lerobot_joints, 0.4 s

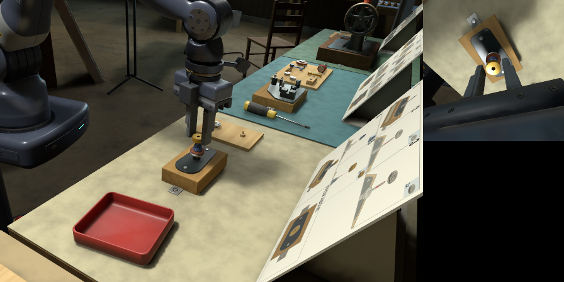R joints 11 39 70 0 71 109, 564 -100 94, 1 0 -100, 87 -50 1, 32. Torso joints 437. Camera 702 -700 424, -16 86 -49, 97 23 9
{"j1.pos": 11.2, "j2.pos": 38.7, "j3.pos": 70.4, "j4.pos": -0.1, "j5.pos": 70.5, "j6.pos": 108.7, "grip.pos": 29, "t1.pos": 437.5}

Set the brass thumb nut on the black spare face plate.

{"j1.pos": 11.3, "j2.pos": 38.6, "j3.pos": 70.5, "j4.pos": 0.0, "j5.pos": 70.4, "j6.pos": 144.9, "grip.pos": 2, "t1.pos": 437.5}
